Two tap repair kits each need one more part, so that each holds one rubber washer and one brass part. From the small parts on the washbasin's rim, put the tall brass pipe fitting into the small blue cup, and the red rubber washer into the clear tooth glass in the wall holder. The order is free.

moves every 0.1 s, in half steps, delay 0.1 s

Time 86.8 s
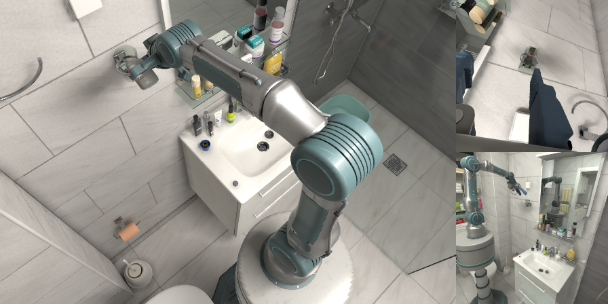C561 R446678417454575548428500431090e541619317

done
